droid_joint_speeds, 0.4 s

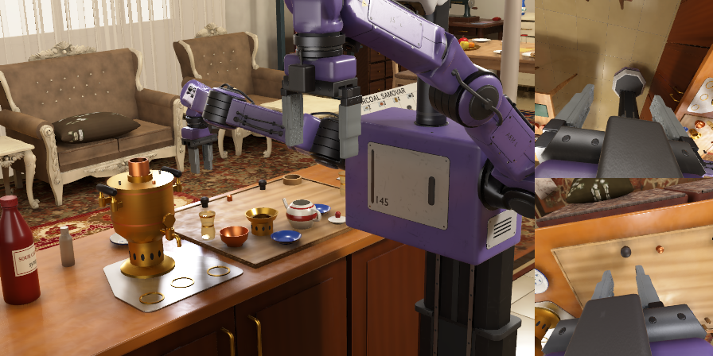R joints 120 62 -101 59 100 -101 -2, 12 -813 1063, 0 1 -100, -100 -3 0, 38. L joints 139 -3 20 23 57 -159 81, 560 169 1409, 0 0 -100, 0 -100 0, 94. Torso joints 825. Base. Camera 1333 890 1684, -65 -70 -29, -73 69 -3

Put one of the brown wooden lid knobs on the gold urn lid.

[-0.10, 0.08, 0.26, -0.04, -0.15, 0.23, -0.08, 0.60, 0.01, 0.00, 0.00, 0.01, -0.01, 0.01, -0.01, 0.00, 0.000, 0.000, 0.000, 0.000]
